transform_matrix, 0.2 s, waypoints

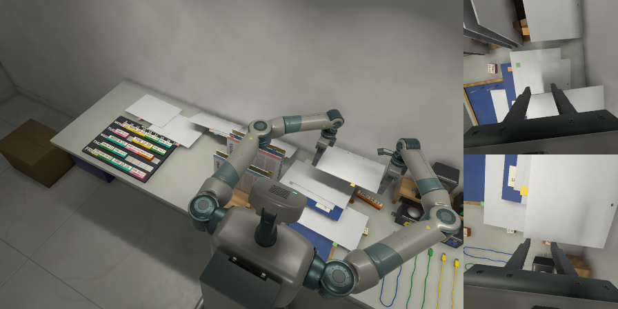R 691 -336 168, -12 0 -99, 99 -3 -12, 54. L 700 -16 163, -12 3 -99, 99 -3 -12, 54. Base. Camera -367 -103 1387, 56 30 -77, 49 -87 2
right matrix: 0.033 0.992 -0.124 0.691 0.999 -0.033 0.002 -0.336 -0.002 -0.124 -0.992 0.168; gripper: 0.054
left matrix: 0.033 0.992 -0.120 0.700 0.999 -0.030 0.030 -0.016 0.027 -0.121 -0.992 0.163; gripper: 0.054
base: 0.000 0.000 0.000

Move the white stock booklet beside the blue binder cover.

right matrix: 0.024 0.991 -0.130 0.689 0.999 -0.018 0.044 -0.273 0.041 -0.131 -0.991 0.163
left matrix: 0.025 0.992 -0.127 0.696 0.999 -0.022 0.024 0.029 0.021 -0.128 -0.992 0.164
